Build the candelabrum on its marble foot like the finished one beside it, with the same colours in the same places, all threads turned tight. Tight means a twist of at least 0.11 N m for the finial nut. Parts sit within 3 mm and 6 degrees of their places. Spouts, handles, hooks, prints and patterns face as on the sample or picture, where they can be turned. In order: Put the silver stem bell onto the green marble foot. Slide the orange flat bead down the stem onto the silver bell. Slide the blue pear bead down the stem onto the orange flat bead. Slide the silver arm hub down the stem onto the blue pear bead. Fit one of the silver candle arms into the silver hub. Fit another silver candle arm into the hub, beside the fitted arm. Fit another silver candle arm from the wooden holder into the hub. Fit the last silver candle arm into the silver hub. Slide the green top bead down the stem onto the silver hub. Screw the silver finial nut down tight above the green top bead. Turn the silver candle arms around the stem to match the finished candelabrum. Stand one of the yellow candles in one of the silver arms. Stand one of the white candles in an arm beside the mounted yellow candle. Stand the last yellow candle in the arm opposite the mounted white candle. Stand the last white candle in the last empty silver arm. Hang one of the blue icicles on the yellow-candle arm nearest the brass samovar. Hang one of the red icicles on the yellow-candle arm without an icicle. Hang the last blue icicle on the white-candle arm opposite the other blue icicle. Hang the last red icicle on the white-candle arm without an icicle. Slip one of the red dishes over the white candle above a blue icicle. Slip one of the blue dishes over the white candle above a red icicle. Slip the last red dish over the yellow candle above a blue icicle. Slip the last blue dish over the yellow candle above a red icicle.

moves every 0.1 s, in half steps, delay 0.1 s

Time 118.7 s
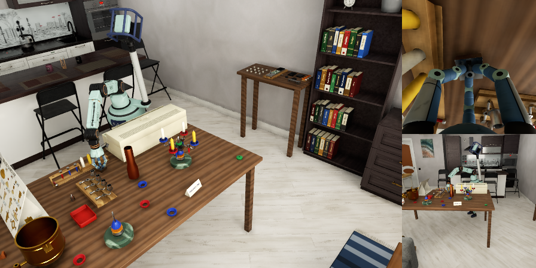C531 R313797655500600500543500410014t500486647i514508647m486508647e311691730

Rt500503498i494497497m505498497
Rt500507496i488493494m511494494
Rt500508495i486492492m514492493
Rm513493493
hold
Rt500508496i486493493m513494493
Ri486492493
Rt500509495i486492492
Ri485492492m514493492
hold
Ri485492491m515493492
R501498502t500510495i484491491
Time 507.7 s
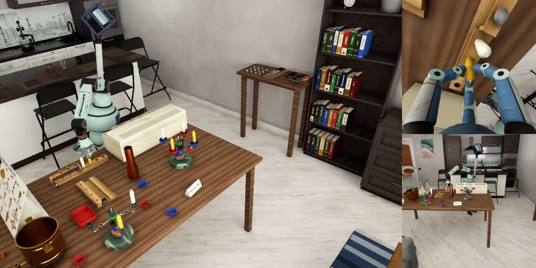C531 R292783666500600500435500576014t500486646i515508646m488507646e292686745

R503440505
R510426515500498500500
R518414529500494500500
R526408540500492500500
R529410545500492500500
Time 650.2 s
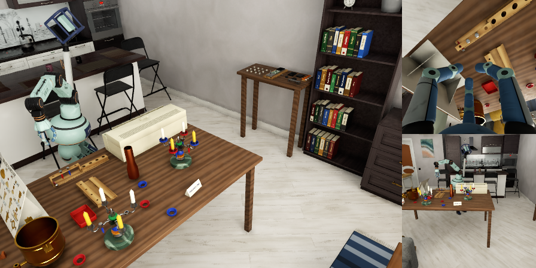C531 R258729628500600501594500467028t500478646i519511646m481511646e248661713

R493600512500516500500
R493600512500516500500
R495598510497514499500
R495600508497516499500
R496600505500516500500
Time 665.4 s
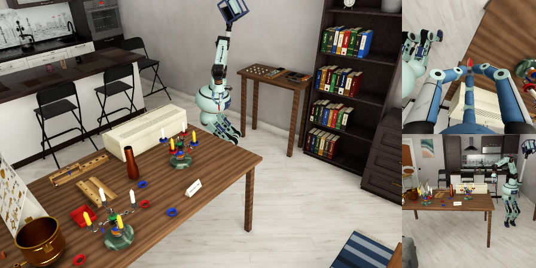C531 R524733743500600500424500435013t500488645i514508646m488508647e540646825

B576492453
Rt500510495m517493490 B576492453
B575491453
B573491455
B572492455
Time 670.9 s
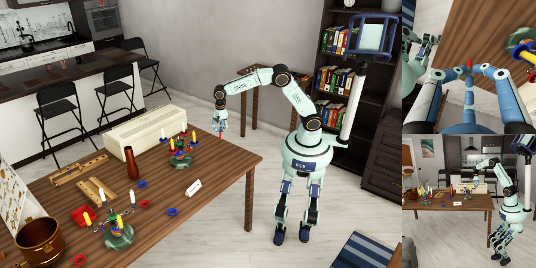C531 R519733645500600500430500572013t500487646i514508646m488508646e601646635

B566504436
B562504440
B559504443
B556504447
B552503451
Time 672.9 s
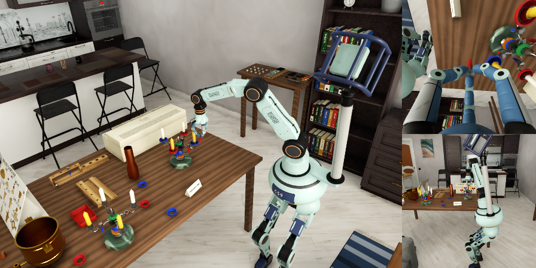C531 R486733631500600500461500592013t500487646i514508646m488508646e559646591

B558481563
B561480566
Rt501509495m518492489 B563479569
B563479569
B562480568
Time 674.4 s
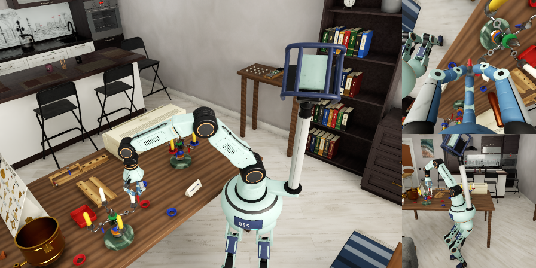C531 R414733511500600500419500559013t500487645i514508646m488508646e497647516

hold
hold
hold
hold
R491500494500508500500
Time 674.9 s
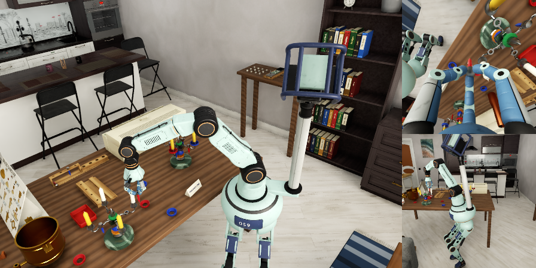C531 R414733512500600500419500559013t500487645i514508646m488508646e497646516

R481502486500516500500
R470504476500526500500
R464504471500532500500
R460504471498536501500
R460504471498538501500
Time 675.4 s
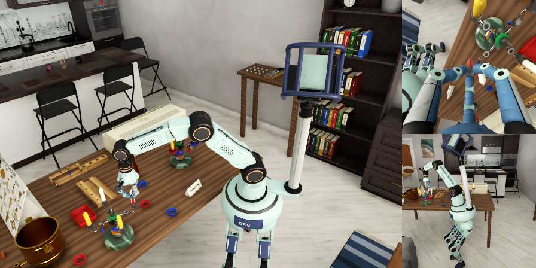C531 R407734506500600501433500574013t500487645i514508646m488508646e492651515

R461504468498538501500
R461504468500536500500
R459508469500536500500
R459514469498538501500
R466524472498538501500
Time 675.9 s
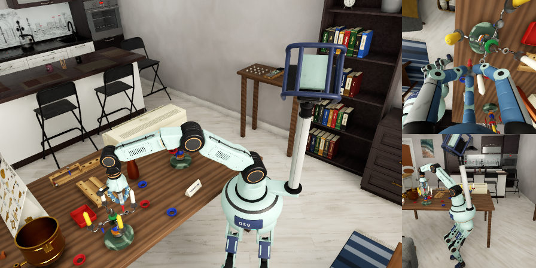C531 R396735498500600500463500593013t500487645i514508646m488508646e482661512

R472532478500536500500
R479538485501534502500
R486542490499532503500
R495532496498524501500
R499522498498516501500
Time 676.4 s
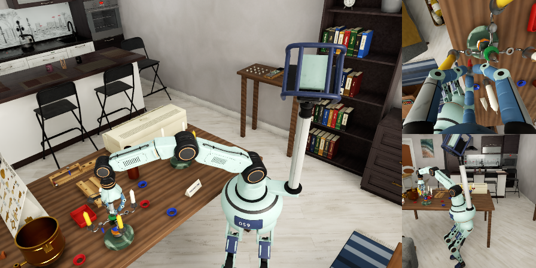C531 R390745493500600500496500600013t500487645i514508646m488508646e474672510

hold
R500502500500502500500
hold
R500500500
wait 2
R501500502
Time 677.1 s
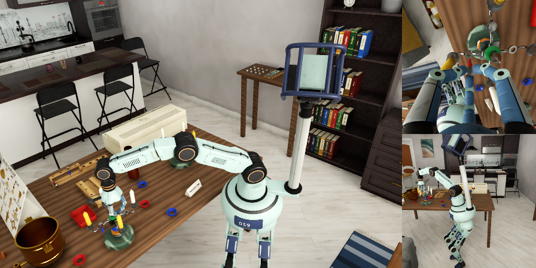C531 R390747493500600500500500600013t500487645i514508646m488508646e474672510

hold
hold
hold
R497516495
R496530491
R496536491
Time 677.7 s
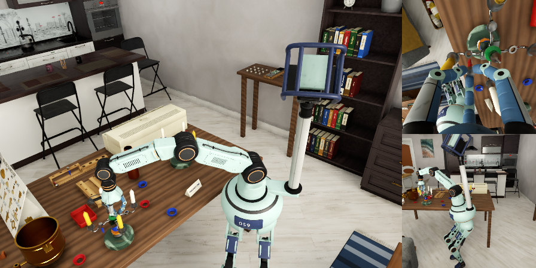C531 R390748493500600500500500600013t500487645i514508646m488508646e474672509

R498534494t501509495i482494491m517491489
R499532498t501509495
R500536500t501509496
R500546500
R500550500
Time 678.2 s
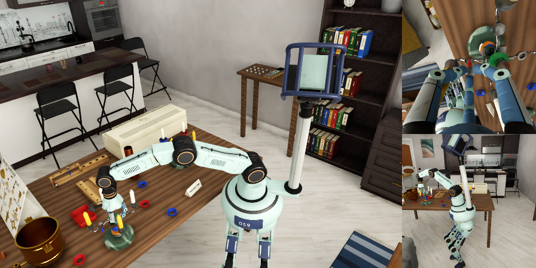C531 R390757492500600500500500600013t500487645i514508646m488508646e472676508

R502540499
R502526499
R501512497
hold
Rt501509496i484493492
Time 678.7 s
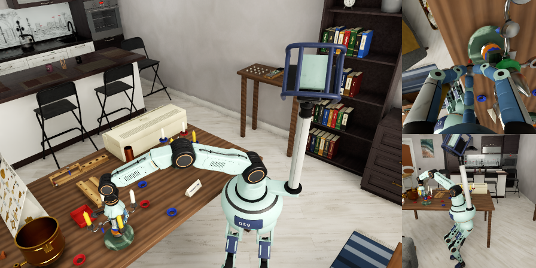C531 R390766491500600500500500600013t500487646i514508646m488508646e471678508

Rt501509496
Rt501507497i487495494m514494493
Rt500502499i495498498m505498498
Rt500499500i501501500m499500500
Rt500497500i502502500m497501500
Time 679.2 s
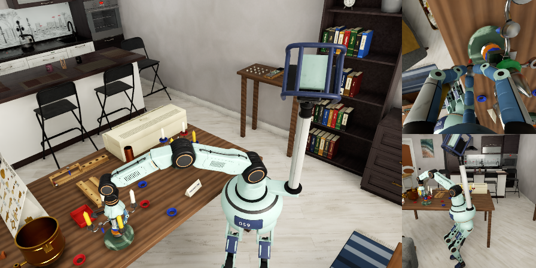C531 R390766491500600500500500600014t500487646i515509646m487508647e471678508

Rt500495500i503502500m496502500
hold
Rt500498500m498501500
Ri500500499
Ri499499500
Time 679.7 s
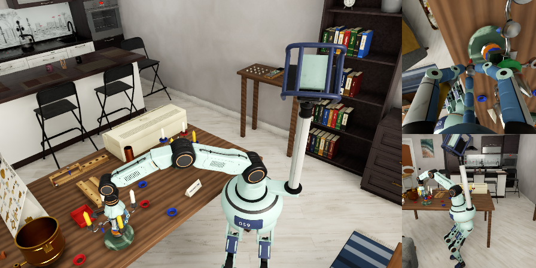C531 R390766491500600500500500600022t500482646i517510646m483510647e471678508

Rt500499500
Ri499499500
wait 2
R500498500t500496500i501501500m498501500
Rt500494500i502501500
R500498500t500494501m498501500
Rt500495501
Rm499500500
hold
Rt500498501
Rt500499501
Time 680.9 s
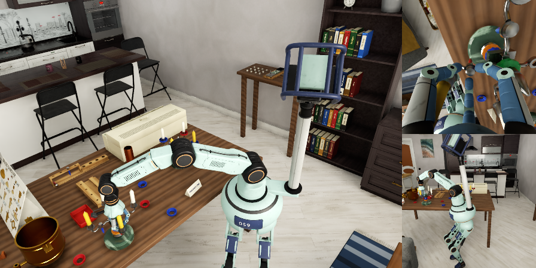C531 R390766491500600500500500600029t500476646i519511646m481511647e471678508

R500496500
R500478500
R500454500t500500501
R500426500t500501500
R500404500t500502499
R503396501502502499500
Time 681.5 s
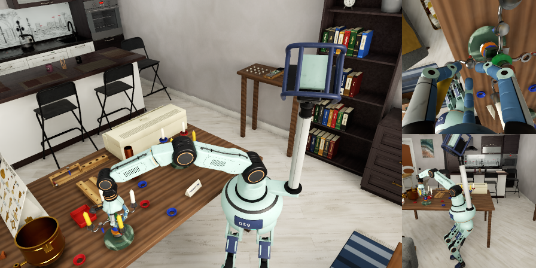C531 R390757491500600500500500600030t500476647i519511646m481511647e473675508

R507396503502500499500t500502500
R524408508500494500500t500501500
R541426512500490500500
R544448512500490500500
R533468510500492500500
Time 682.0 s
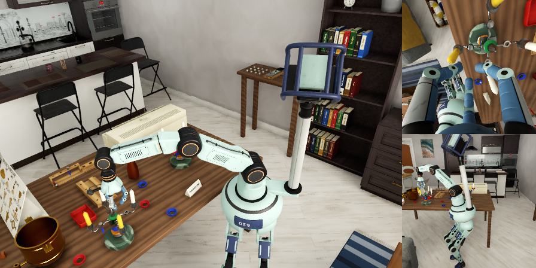C531 R395731493499600500496500600028t500478647i519511646m481511647e480664510

R515486505501494497500
R504498500501498497500
hold
R500500500
B499500499
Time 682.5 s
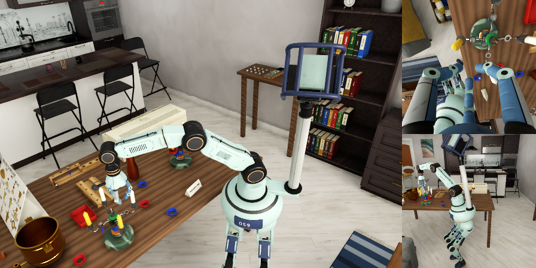C531 R399727494500600500492500600028t500478647i519511646m481511647e484659511

B495502494
B486506485
B476511473
B466516462
B459519452
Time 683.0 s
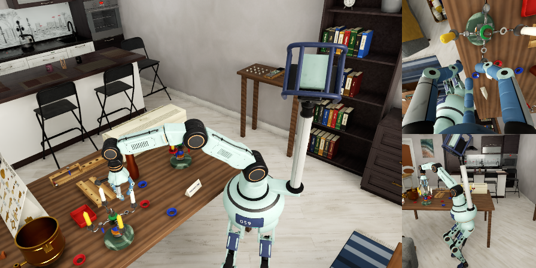C531 R401727505501600500497500600028t500478647i519511646m481511647e487660518

B452523444
B447526439
B443528434
B441529431
B440530429
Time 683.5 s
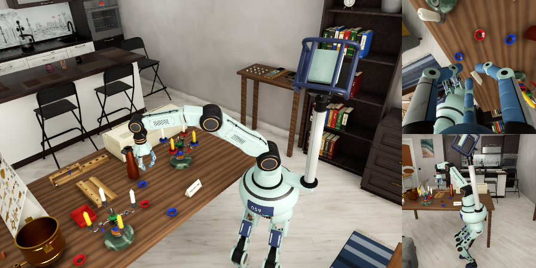C531 R421727559500600500518500598028t500478647i519511646m481511647e507660553

B440530430
B442528433
B447526438
B453523445
B460519453
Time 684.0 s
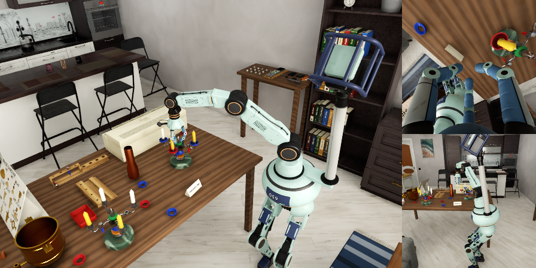C531 R458727616500600500542500591028t500478647i519511646m481511647e539660588

B467515462
B476511472
B486506483
B495502495
B496499504
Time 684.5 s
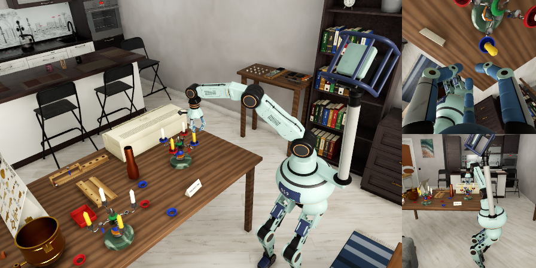C531 R483727640500600500554500584028t500478647i519511646m481511647e560659602

B491498510
B484498515
B477497521
B471496527
B466494532
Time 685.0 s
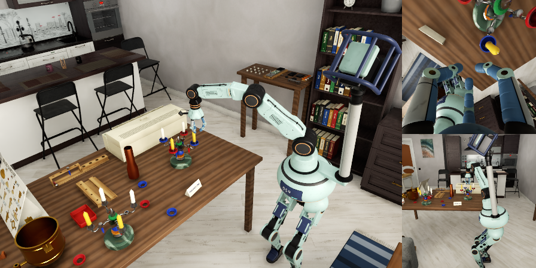C531 R483727638500600500550500587028t500478647i519511646m481511647e562660604

B461493537
B456492543
B451491547
B446490551
B443490555
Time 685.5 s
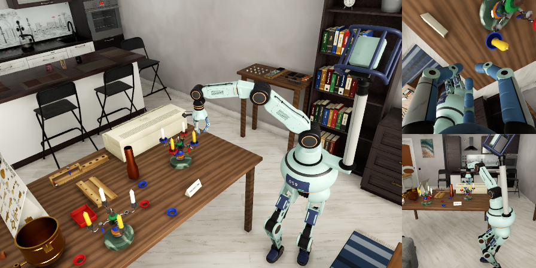C531 R489727635500600500537500593028t500478647i519511646m481511647e573660613

B440489559
B437488561
B434487564
B432486566
B430485568
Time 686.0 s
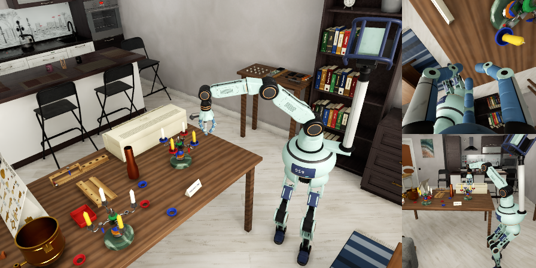C531 R500727631500600500515500599028t500478647i519511646m481511647e586660628

B429485569
B429485569
B428486570
B428486570
B430486569
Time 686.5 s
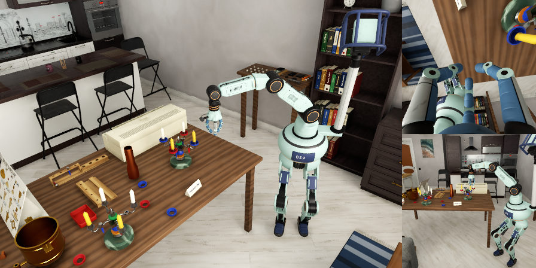C531 R513727631500600500486500599028t500478647i519511646m481511647e597660654

B430485568
B433486565
B435487563
B438488560
B440489558
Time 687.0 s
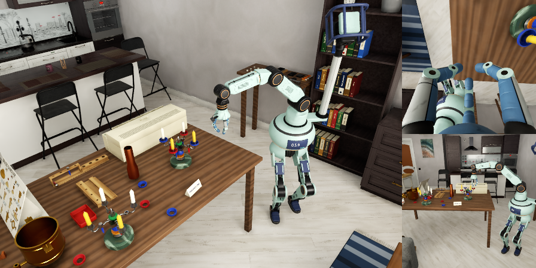C531 R523727633500600500464500593028t500478647i519511646m481511647e600660672

B444490555
B449491549
B453491545
B458492541
B463494536
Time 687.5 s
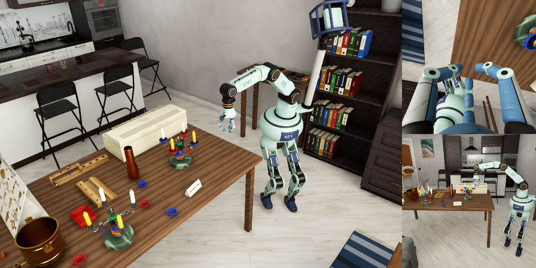C531 R532727636500600500446500584028t500478647i519511646m481511647e599660690

B469495530
B474496525
B480497519
B486498514
B492499508
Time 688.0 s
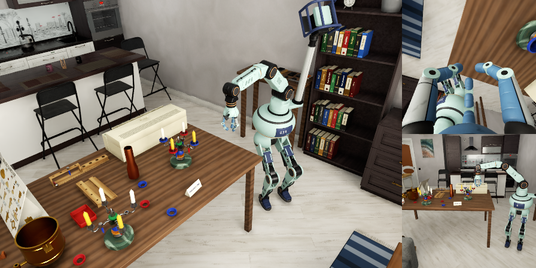C531 R536727639500600500438500578028t500478647i519511646m481511647e597660700

hold
hold
hold
hold
hold
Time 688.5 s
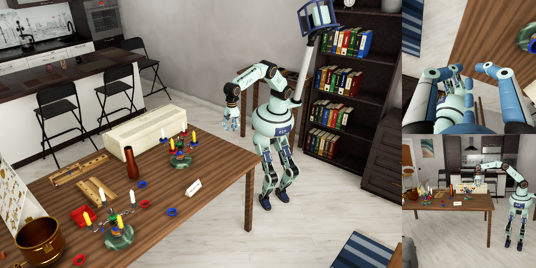C531 R537727639500600500436500577028t500478647i519511646m481511647e597660701

hold
B497500502
B493500504
B489501507
B485501509
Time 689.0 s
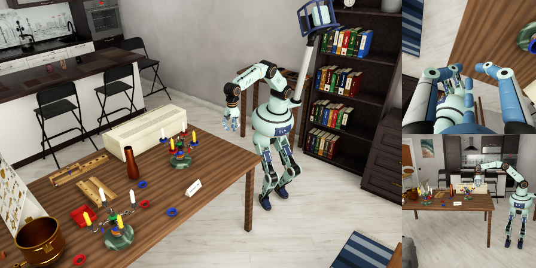C531 R537727639500600500436500577028t500478647i519511646m481511647e597660702

B481501511
B477501514
B474501516
B470501519
B467501521
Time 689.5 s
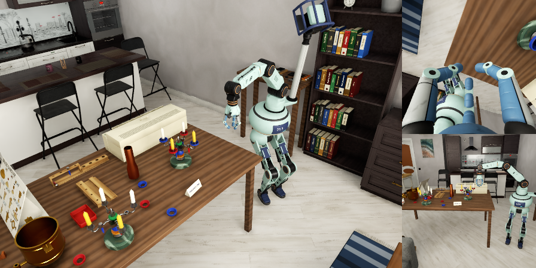C531 R539727645500600500433500574028t500478647i519511646m481511647e596660710

B463502523
B459502525
B456502527
B453501529
B450501530
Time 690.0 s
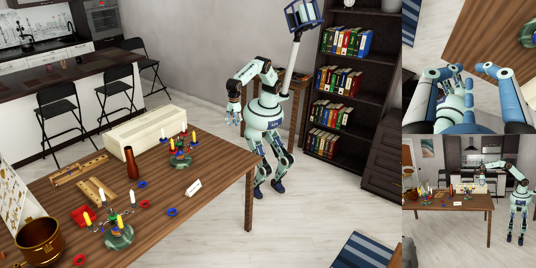C531 R542727656500600500426500567028t500478647i519511646m481511647e592660726

B447502532
B444502535
B442502536
B438501538
B436501539
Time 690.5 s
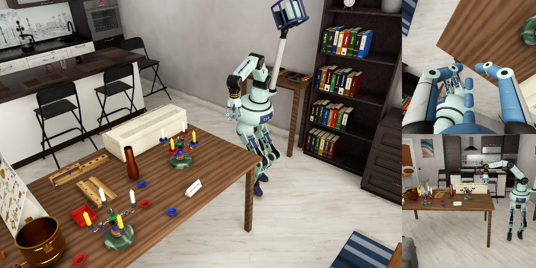C531 R544727672500600500418500558028t500478647i519511646m481511647e585660747

B434501541
B433502541
B432502542
B429502544
B427501545
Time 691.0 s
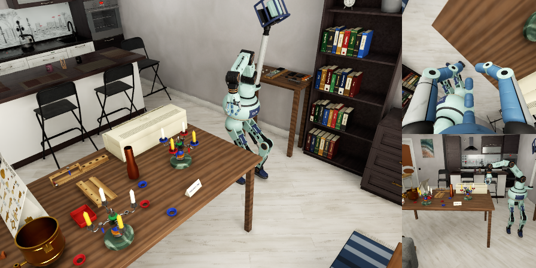C531 R544727693500600500410500543028t500478647i519511646m481511647e570660777

B426501545
B426501545
B425501547
B424502547
B424502547
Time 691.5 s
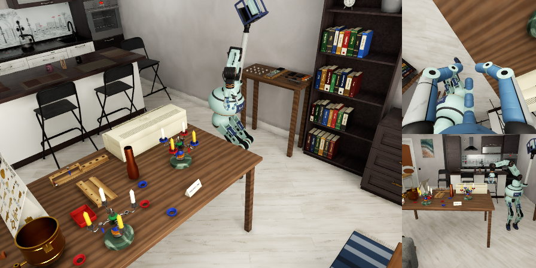C531 R540727712500600500404500528028t500478647i519511646m481511647e555660797

B424501547
B423501547
B423501547
B425501546
B425502546
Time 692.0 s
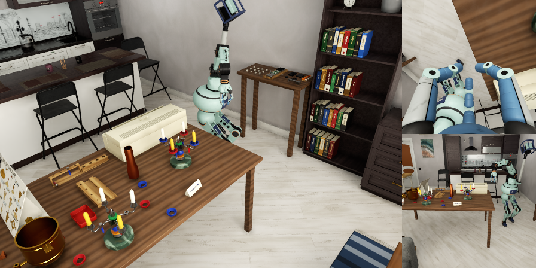C531 R532727733500600500401500511028t500478647i519511646m481511647e532660819

B426502545
B426501545
B428501545
B431501543
B432502542
